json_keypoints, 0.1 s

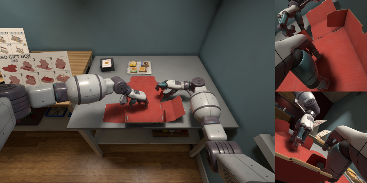R 709 -158 68, 12 66 -74, 12 73 67, 27, tips 25 26 134, 25 91 135, 9 54 93. L 617 -11 23, 1 0 -100, -26 96 -1, 47, tips 22 -11 153, 22 -102 155, 9 -54 92. Base. Head 0 48. Camera 104 0 746, 67 0 -74, 0 -100 0
{"right": {"points": [694.9, -237.4, 156.8, 706.3, -175.0, 52.3, 711.7, -141.0, 83.6], "thumb": [25.0, 25.8, 134.0], "index": [24.6, 91.0, 135.0], "middle": [8.6, 54.5, 92.7]}, "left": {"points": [615.8, -10.5, 143.0, 608.1, 21.2, 22.8, 625.6, -43.1, 23.2], "thumb": [21.9, -11.2, 153.5], "index": [22.0, -102.2, 154.9], "middle": [8.6, -54.3, 91.9]}, "base": [0.0, 0.0, 0.000], "head": [-0.001, 0.839]}

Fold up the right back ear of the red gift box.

{"right": {"points": [699.1, -193.1, 162.1, 708.1, -144.6, 50.0, 714.7, -105.3, 78.2], "thumb": [25.0, 24.4, 134.4], "index": [24.0, 91.1, 135.0], "middle": [8.7, 54.5, 92.6]}, "left": {"points": [614.7, -8.6, 128.0, 606.8, 23.2, 7.9, 624.2, -40.6, 8.1], "thumb": [21.7, -12.2, 153.7], "index": [21.3, -103.2, 154.3], "middle": [8.6, -54.3, 92.1]}, "base": [0.0, -0.2, -0.001]}
